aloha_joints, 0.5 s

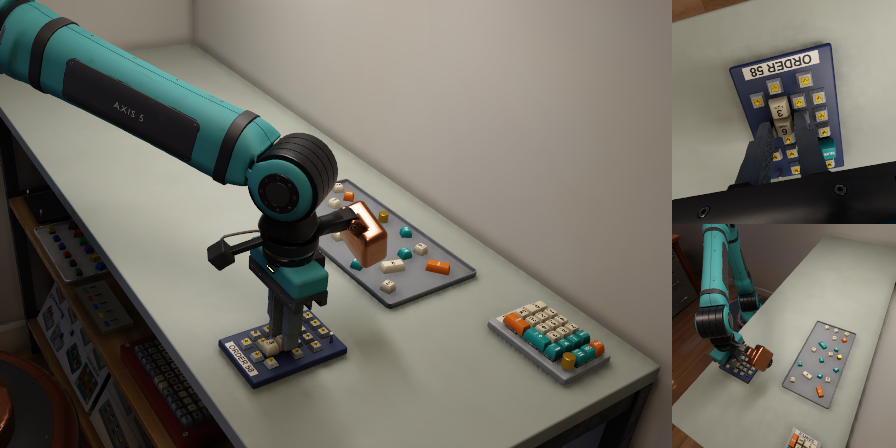R joints 48 6 99 0 75 -54, 493 -485 40, 0 0 -100, -9 100 0, 22. Camera 138 -1164 658, 45 73 -51, 87 -48 8
[0.842, 0.103, 1.733, -0.003, 1.304, -0.934, 0.20]

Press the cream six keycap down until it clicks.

[0.842, 0.100, 1.718, -0.003, 1.321, -0.934, 0.20]
